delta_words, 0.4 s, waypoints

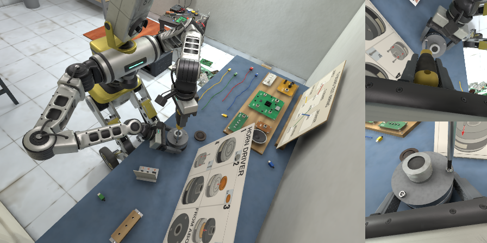R 49 733 494, 86 50 8, 9 0 -100, 92. L 48 541 457, 0 100 0, -36 0 93, 32. Base. Camera 1538, 8 77 64, 99 -10 0

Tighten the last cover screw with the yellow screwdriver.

R right 0 tipaway 0 close 4 L down 4 ccw 5 close 15 B500500500
